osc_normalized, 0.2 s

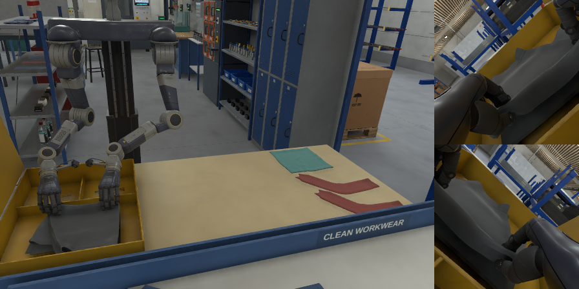R 470 -271 52, 40 2 -91, 90 17 40, 3, tips 19 34 124, 22 53 127, 8 52 126, -12 45 121, -28 49 109. L 475 -91 52, 40 -4 -91, -89 21 -40, 2, tips 17 -41 124, 22 -59 126, 5 -58 125, -13 -54 122, -27 -53 109. Base. Camera 1591 -5 809, -87 28 -41, 29 96 4

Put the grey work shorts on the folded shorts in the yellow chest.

[0.000, 0.000, 0.000, 0.000, 0.000, 0.000, 1.00, -0.022, -0.183, 0.099, 0.016, 0.155, 0.069, -0.003, 0.107, 0.030, -0.007, 0.107, 0.016, -0.013, 0.081, 0.006, 0.000, 0.000, 0.000, 0.000, 0.000, 0.000, 1.00, -0.026, 0.188, 0.097, 0.006, -0.133, 0.047, -0.001, -0.090, 0.025, -0.003, -0.063, 0.005, -0.014, -0.072, 0.006, 0.000, 0.000, 0.000]
